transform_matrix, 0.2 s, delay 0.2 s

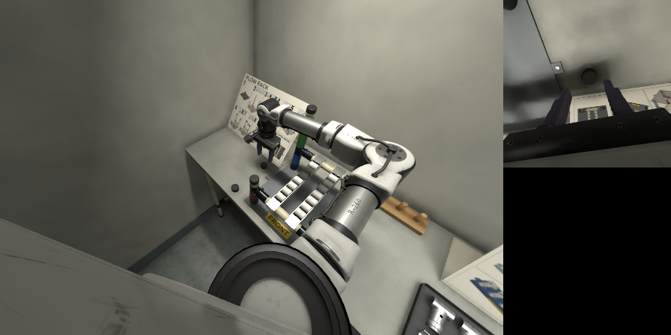R 754 117 79, -1 -1 -100, 49 87 -1, 54. Base. Camera 244 23 619, 61 19 -77, 29 -96 0
matrix: -0.873 0.487 -0.009 0.754 0.487 0.873 -0.008 0.117 0.004 -0.011 -1.000 0.079; gripper: 0.054
base: 0.000 0.000 0.000

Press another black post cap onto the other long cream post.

matrix: -0.865 0.501 -0.008 0.753 0.501 0.865 -0.007 0.119 0.003 -0.010 -1.000 0.070
